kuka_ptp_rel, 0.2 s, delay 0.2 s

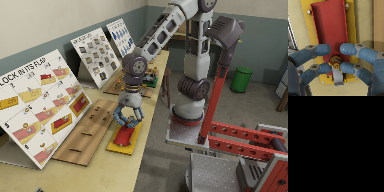R joints -47 7 128 10 37 46, 587 325 38, 2 18 -98, 99 -12 0, 13, tips 18 -14 131, 18 14 131, -18 15 131, -18 -15 131. Torso joints 245. Base. Camera 440 942 539, 12 -86 -49, -98 -19 8

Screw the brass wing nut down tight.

PTP_REL {A1 -0.35, A2 -0.12, A3 0.17, A4 -2.15, A5 -0.65, A6 9.95}
